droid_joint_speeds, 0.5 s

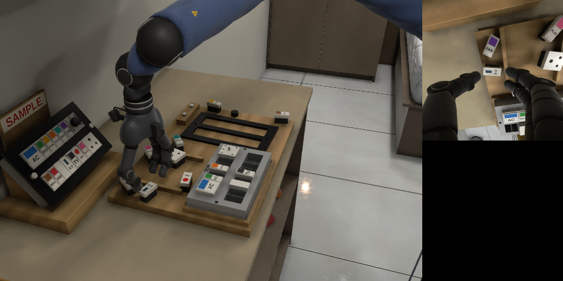R joints 123 -3 -131 72 -59 44 -82, 885 112 89, -1 0 -100, -39 -92 0, 50, tips 0 -37 177, 15 36 178, -15 36 179. Torso joints 466. Base. Camera 587 876 697, 16 -83 -54, -98 -18 -1

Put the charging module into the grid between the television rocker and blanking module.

[-0.08, 0.02, 0.04, 0.00, -0.03, -0.09, -0.01, 0.74, 0.000, 0.009, 0.000, 0.000, -0.011, 0.000, 0.000, -0.010, 0.000, 0.000, 0.000, 0.000, 0.000]
